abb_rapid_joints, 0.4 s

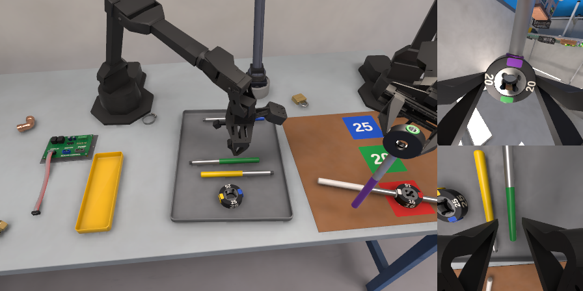R joints 54 27 82 -1 72 -36, 337 -88 71, 1 -1 -100, -100 -2 -1, 33. L joints 27 2 119 -27 -34 32, 507 190 277, 76 -65 1, 65 75 -16, 59. Camera 839 -132 647, -67 -1 -75, 2 100 -2
T_ROB_R: MoveAbsJ [54.3,26.6,81.8,-0.6,71.8,-36.4], vmax, fine, tool0;
T_ROB_R: g_MoveTo 33.0;
T_ROB_L: MoveAbsJ [26.5,1.6,118.6,-26.5,-33.6,32.0], vmax, fine, tool0;
T_ROB_L: g_MoveTo 59.4;

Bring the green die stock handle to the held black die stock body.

T_ROB_R: MoveAbsJ [54.4,27.9,82.7,-0.6,69.8,-36.1], vmax, fine, tool0;
T_ROB_L: g_MoveTo 49.4;
